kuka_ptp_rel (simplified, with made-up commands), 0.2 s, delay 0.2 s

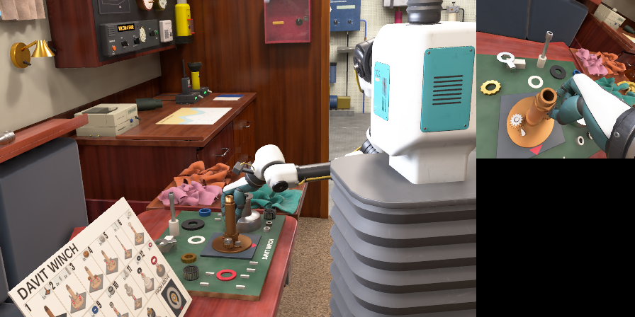R joints -19 28 112 -5 -62 74, 368 -396 85, 21 14 -97, 62 -79 2, 9, tips 15 30 124, 16 63 125, 6 44 66, -10 41 59, -21 40 54. Torso joints 405. Base. Camera 429 980 677, -6 -96 -28, -100 8 -4

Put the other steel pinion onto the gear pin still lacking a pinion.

PTP_REL {A1 -0.04, A2 -0.35, A3 -0.21, A4 -0.29, A5 0.27, A6 -0.10}
GRIP(0.0)
SET_index({index_x -0.6, index_y 1.0, index_z 0.2})
SET_middle({middle_x 0.0, middle_y 0.0, middle_z 1.1})
SET_ring({ring_x 0.1, ring_y -0.2, ring_z 1.4})
